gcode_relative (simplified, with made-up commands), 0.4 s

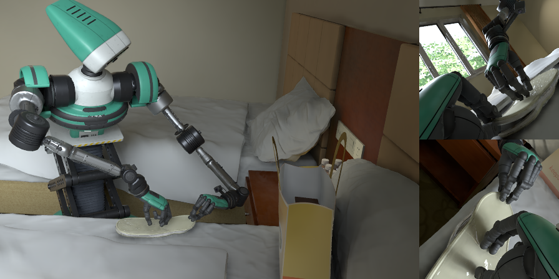R 506 106 31, -2 -4 -100, 32 95 -5, 25, tips 16 28 125, 24 66 125, 7 68 126, -10 40 66, -21 39 59. L 541 235 37, 11 -80 -58, -9 58 -81, 0, tips 15 -35 124, 24 -47 125, 6 -46 125, -10 -43 56, -22 -42 51. Camera 1709 -419 819, -81 49 -34, 50 86 5

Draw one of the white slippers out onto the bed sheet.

T1 G91 G1 X0.0 Y-0.1 Z0.0 A0.0 B0.0 C0.0 S22.3
T1 M100 (thumb) -1.0 -0.3 -0.1
T1 M100 (middle) 0.4 -2.1 -1.5
T2 G91 G1 X3.3 Y8.4 Z-0.3 A0.7 B0.3 C2.0 S0.0
